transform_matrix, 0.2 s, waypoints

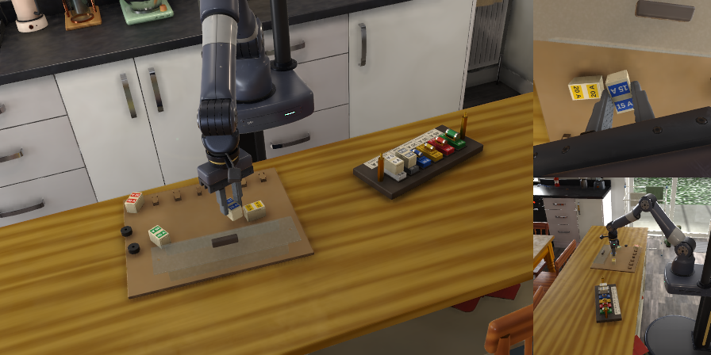R 563 -189 65, 0 -1 -100, 31 -95 1, 26. Base. Camera 1523 -341 823, -79 20 -58, 30 95 -9
matrix: 0.950 0.314 0.003 0.563 0.314 -0.950 -0.010 -0.189 0.000 0.011 -1.000 0.065; gripper: 0.026
base: 0.000 0.000 0.000

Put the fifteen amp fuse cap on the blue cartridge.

matrix: 0.950 0.314 0.001 0.562 0.314 -0.950 -0.010 -0.159 -0.002 0.009 -1.000 0.096; gripper: 0.000
